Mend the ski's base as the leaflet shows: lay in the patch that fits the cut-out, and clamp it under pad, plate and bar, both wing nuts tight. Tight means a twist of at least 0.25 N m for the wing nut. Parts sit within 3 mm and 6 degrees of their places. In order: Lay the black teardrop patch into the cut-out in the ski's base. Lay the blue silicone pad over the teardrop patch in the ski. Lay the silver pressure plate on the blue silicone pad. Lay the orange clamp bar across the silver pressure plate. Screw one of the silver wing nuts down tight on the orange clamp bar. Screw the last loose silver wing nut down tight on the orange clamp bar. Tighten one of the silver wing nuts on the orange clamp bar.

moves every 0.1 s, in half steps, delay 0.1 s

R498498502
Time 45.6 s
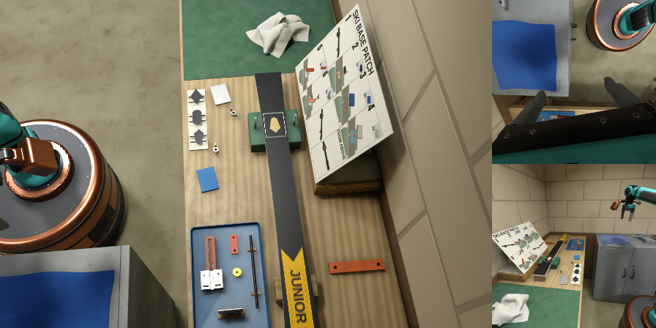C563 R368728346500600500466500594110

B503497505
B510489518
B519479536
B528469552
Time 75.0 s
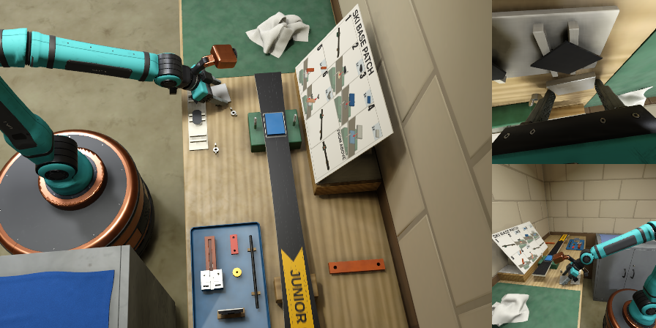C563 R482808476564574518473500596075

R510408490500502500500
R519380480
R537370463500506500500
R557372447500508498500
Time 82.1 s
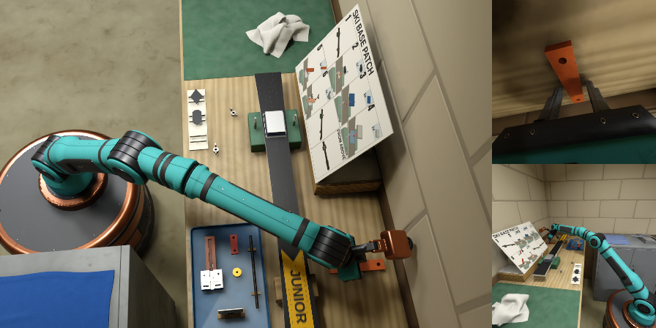C563 R579808331550587503493500600046

R498498502500500500474
hold
hold
hold
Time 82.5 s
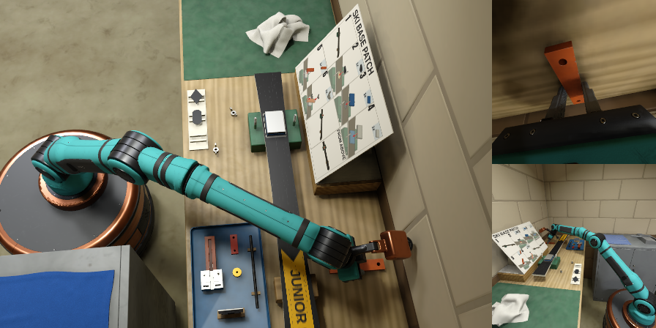C563 R579808331550587503493500600030

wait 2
R495470503
R488442508
R468406524
R446386541
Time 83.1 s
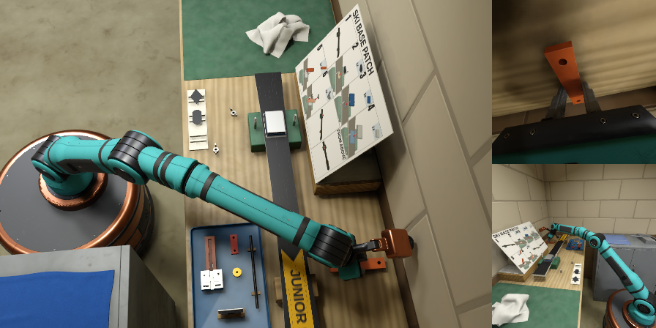C563 R578803332550587503493500600030

R418386564
R399402580
R383428593
R376448600
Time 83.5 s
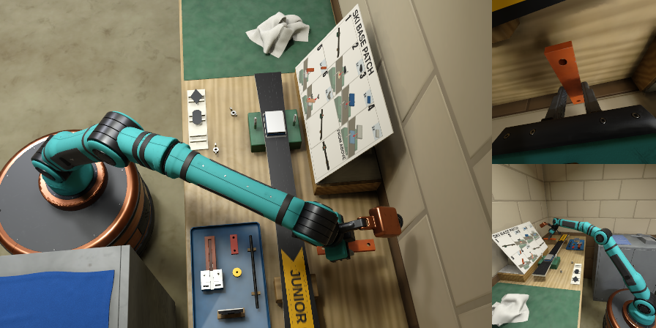C563 R565788343550586503493500600030

R373464603
R371472605
R372476607
R375478612
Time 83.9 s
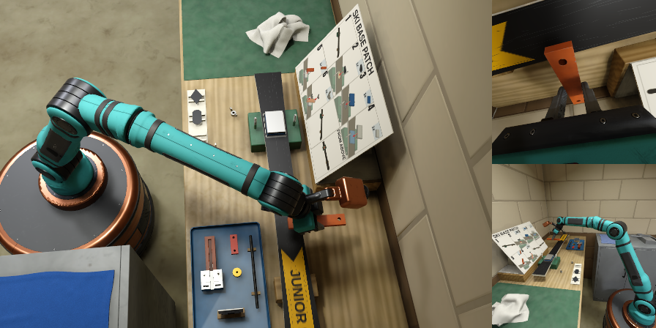C563 R543783361550586503493500600030

R384478620
R394478628
R409476636500498500500
R425476645
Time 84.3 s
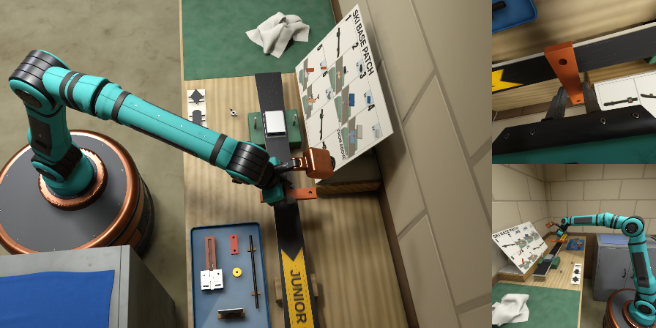C563 R528781378550586503493500600030

R446476652
R465476658
R485476663
R501476662502498500500
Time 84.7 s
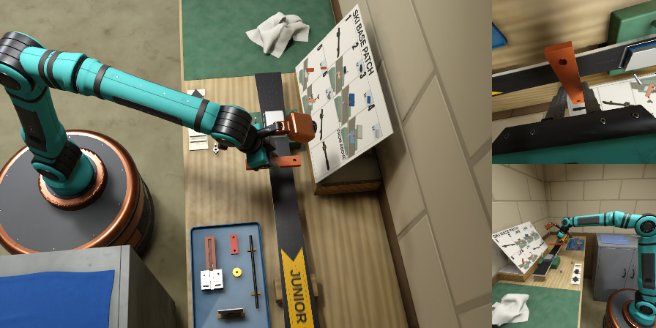C563 R522778403550586503493501600030

R512480660
R517484655
R517492637
R514500614
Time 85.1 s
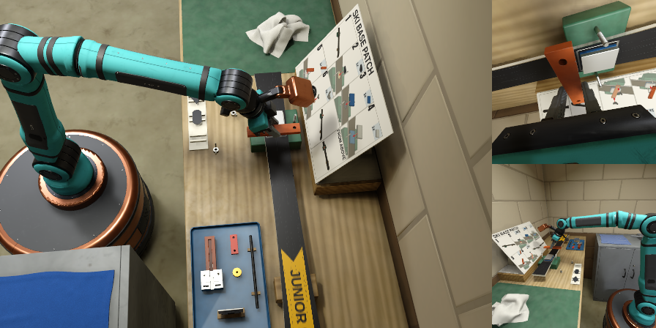C563 R525776429550587504492500600030

R510510578
R504514546
R499514522
R498508510
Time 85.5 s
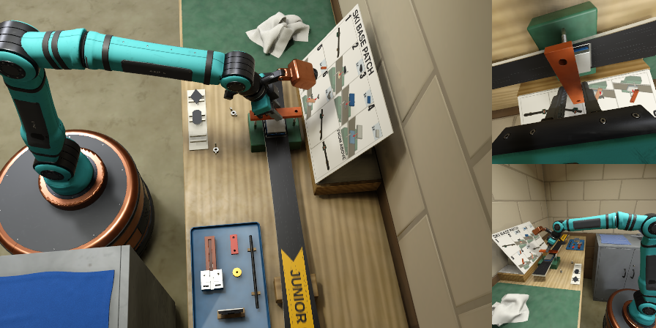C563 R526779437550587504492500600030

hold
R498498502
hold
hold
hold
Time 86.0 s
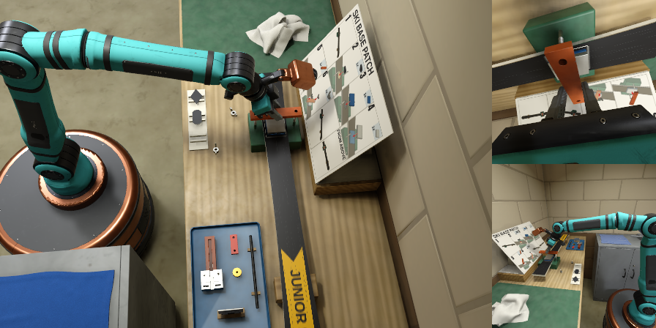C563 R526780437550587504492500600030

R496500499
R496504499
R496508499
R496510499
R496510499
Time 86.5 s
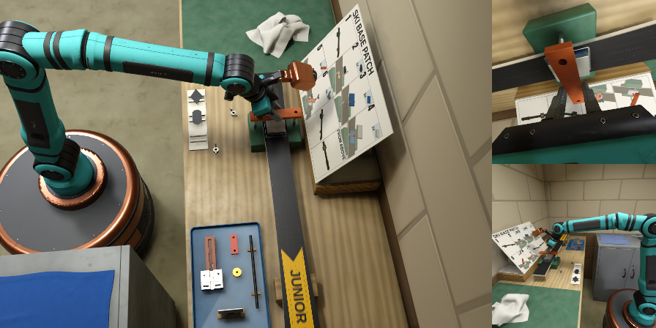C563 R526781437550587504492500600030

R498510502
R498510502
R498510502
R496512499
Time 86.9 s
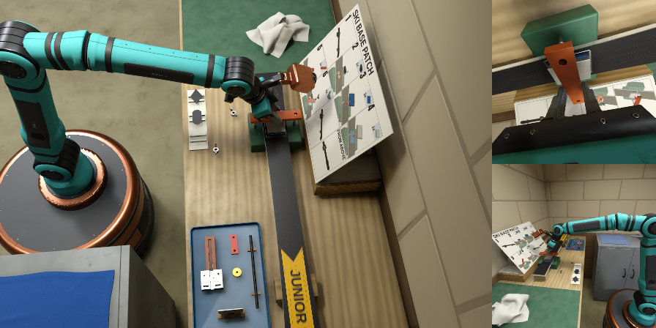C563 R526784437550587504492500600030

R496512499
R496512499
R496510501
R496510501
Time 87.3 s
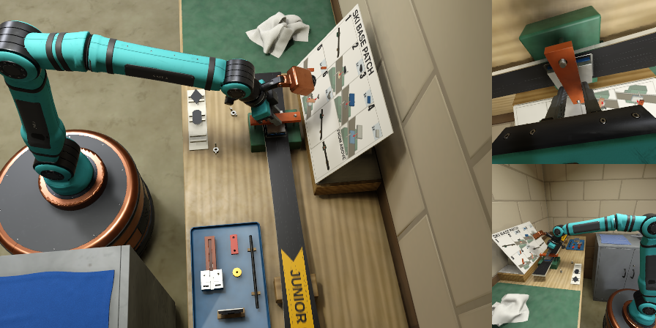C563 R526787437550587504492500600030

R498510502
R498510500500500500514
R498506500
hold
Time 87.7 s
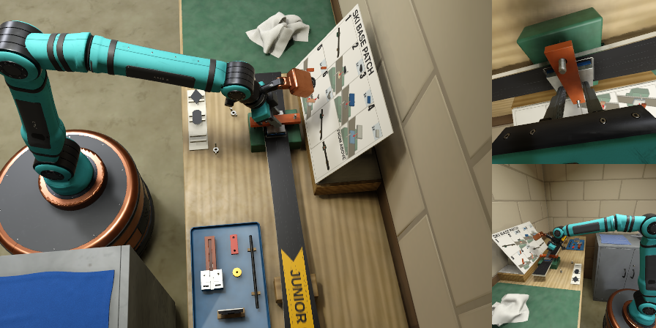C563 R526789437550587504492500600044

hold
hold
hold
R494472499500502500500
R488444497500508502500
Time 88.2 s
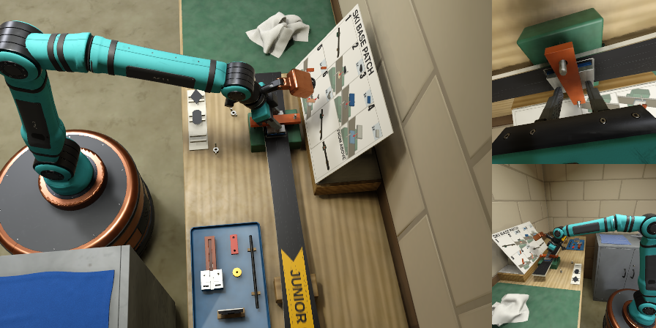C563 R526789437550587504492500600044

R466414488500528508500
R439404479500550518488
R413424469503572525500
R396454463505586532500
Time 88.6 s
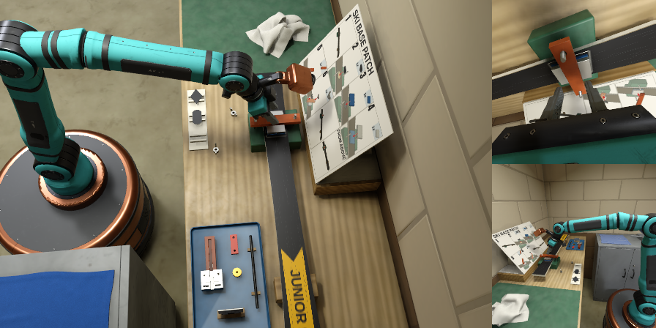C563 R520777435545589497507499600032

R386488461511596533500
R379510461515600534500
R379528463520600531500
R381540466522600529500
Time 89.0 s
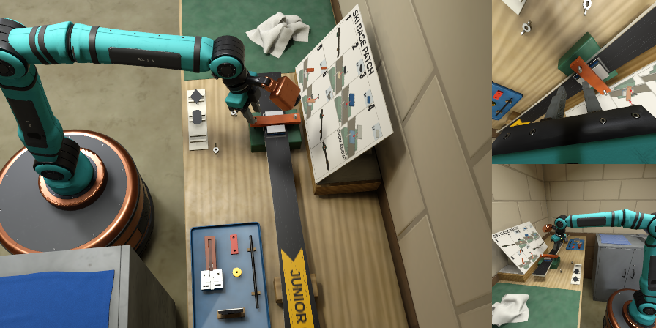C563 R503775429524596486555498584032

R384554469525596526500
R389568474526592522500
R404586479525578518500
R426598484520564513500
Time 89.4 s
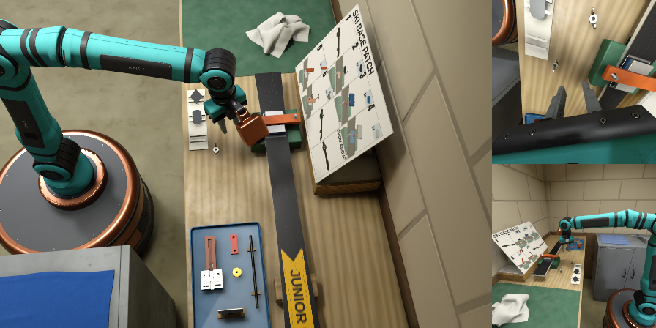C563 R486784425506600492589499545032

R449596489515542507500
R470586496509524504500
R484562499
R492540500
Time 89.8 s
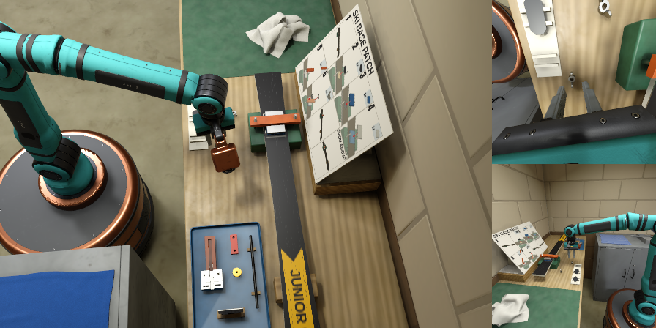C563 R479799423500600500597500523032

R496520499500502500500
hold
hold
hold
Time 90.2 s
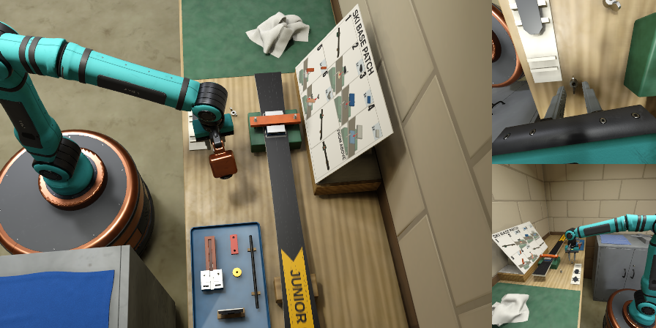C563 R478803423500600500598500522032

hold
R496512499
R496528499
R496538499500498500500
R498536500
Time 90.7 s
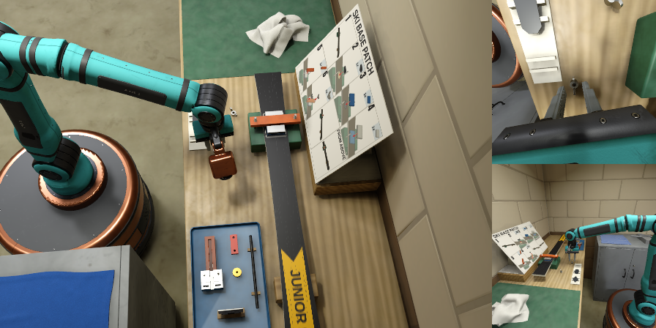C563 R478806423500600500598500522032

R496524499
hold
hold
R498498502500500500476
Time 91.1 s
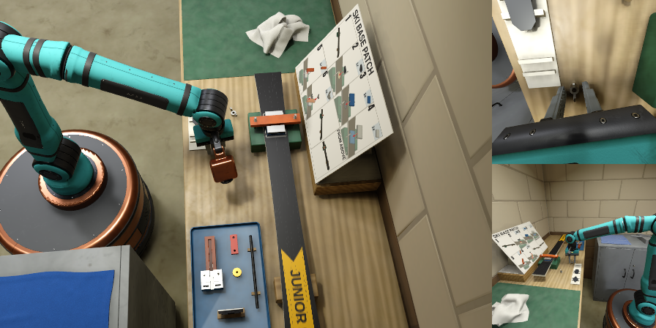C563 R478810422500600500597500523032

hold
hold
hold
hold
